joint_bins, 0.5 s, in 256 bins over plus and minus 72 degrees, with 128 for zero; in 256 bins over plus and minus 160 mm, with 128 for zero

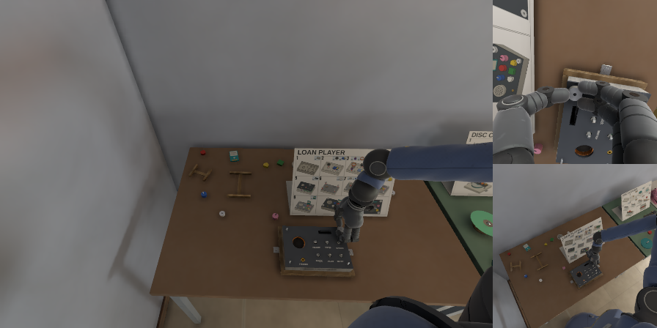R joints 69 74 -107 118 -59 -22 -43, 476 -483 60, 0 0 -100, -99 15 0, 12, tips 0 -20 158, 15 14 160, -15 15 161. Torso joints 909. Base. Camera 132 -28 924, 66 -15 -74, -23 -97 -1

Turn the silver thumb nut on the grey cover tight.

122 129 136 128 127 127 217 0 128 128 128 128 128 128 128 128 128 128 128 128 128
